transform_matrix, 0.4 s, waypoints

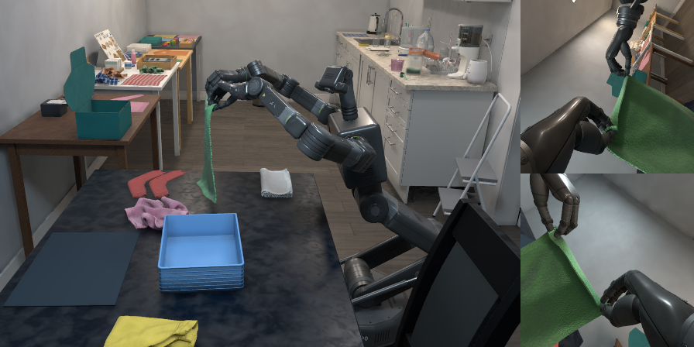R 648 -86 1148, 68 14 -72, 57 51 64, 0, tips 15 43 123, 21 57 125, 4 56 125, -12 52 122, -28 54 109. L 616 122 1146, 68 -14 -72, -40 76 -52, 0, tips 15 -41 123, 20 -57 126, 5 -56 124, -12 -51 122, -28 -53 109. Base. Camera 481 2012 1632, -2 -93 -37, -100 1 2
right matrix: -0.461 0.573 0.677 0.648 0.846 0.513 0.142 -0.086 -0.266 0.639 -0.722 1.148; gripper: 0.000; thumb: 0.015 0.043 0.123; index: 0.021 0.057 0.125; middle: 0.004 0.056 0.125; ring: -0.012 0.052 0.122; little: -0.028 0.054 0.109
left matrix: -0.620 -0.399 0.676 0.616 -0.637 0.759 -0.137 0.122 -0.458 -0.515 -0.724 1.146; gripper: 0.000; thumb: 0.015 -0.041 0.123; index: 0.020 -0.057 0.126; middle: 0.005 -0.056 0.124; ring: -0.012 -0.051 0.122; little: -0.028 -0.053 0.109
base: 0.000 0.000 0.000

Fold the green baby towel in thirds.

right matrix: -0.365 0.555 0.747 0.670 0.893 0.435 0.113 -0.140 -0.262 0.709 -0.655 1.187; thumb: 0.016 0.047 0.121; index: 0.020 0.053 0.124; middle: 0.004 0.055 0.124
left matrix: -0.572 -0.335 0.748 0.664 -0.618 0.776 -0.126 0.077 -0.538 -0.535 -0.651 1.187; thumb: 0.017 -0.059 0.116; index: 0.020 -0.043 0.120; middle: 0.004 -0.053 0.123
